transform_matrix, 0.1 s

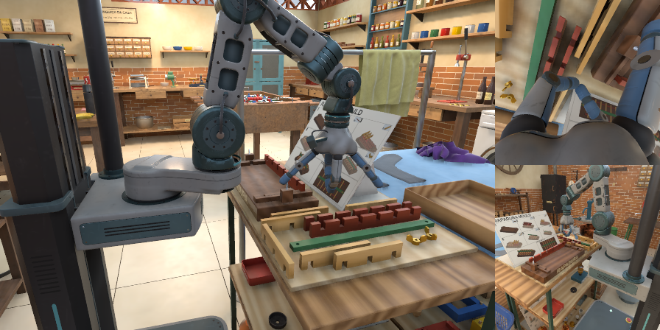R 501 -74 886, -2 0 -100, 29 96 0, 0, tips 0 -9 154, 121 0 140, 0 7 153, -121 0 141. Base. Camera 123 -736 1187, 22 92 -31, 97 -23 -1
matrix: -0.957 0.290 -0.015 0.501 0.290 0.957 0.002 -0.074 0.015 -0.003 -1.000 0.886; gripper: 0.000; thumb: 0.000 -0.009 0.154; index: 0.121 0.000 0.140; middle: 0.000 0.007 0.153; ring: -0.121 0.000 0.141
base: 0.000 0.000 0.000

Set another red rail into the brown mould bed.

matrix: -0.979 0.205 -0.003 0.515 0.205 0.979 0.002 -0.094 0.003 0.001 -1.000 0.877; thumb: 0.000 -0.011 0.156; index: 0.114 0.000 0.145; middle: 0.000 0.011 0.156; ring: -0.114 0.000 0.146
base: 0.000 0.000 -0.001
